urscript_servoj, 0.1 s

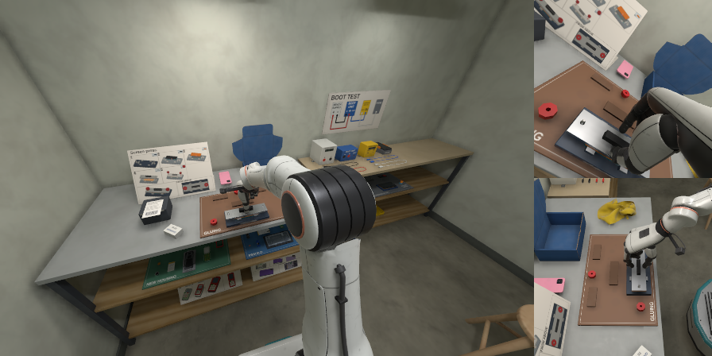R joints -6 14 106 -13 26 3, 690 75 75, 0 0 -100, 100 3 0, 17, tips 21 40 177, 21 93 178, 9 63 102, -14 58 92, -31 57 82. Torso joints 391. Camera 28 135 677, 81 -21 -55, -25 -97 0
servoj([-0.1002, 0.2519, 1.8586, -0.2275, 0.4471, 0.0469])
rq_move(224)
set_thumb([0.021, 0.040, 0.177])
set_index([0.021, 0.093, 0.178])
set_middle([0.009, 0.063, 0.102])
set_ring([-0.014, 0.058, 0.092])
set_little([-0.031, 0.057, 0.082])
set_torso([0.391])

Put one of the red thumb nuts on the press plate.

servoj([-0.1376, 0.2324, 1.8338, -0.2595, 0.5022, 0.0622])
rq_move(218)
set_thumb([0.021, 0.037, 0.177])
set_index([0.021, 0.096, 0.178])
set_middle([0.009, 0.063, 0.104])
set_ring([-0.014, 0.057, 0.094])
set_little([-0.030, 0.057, 0.083])
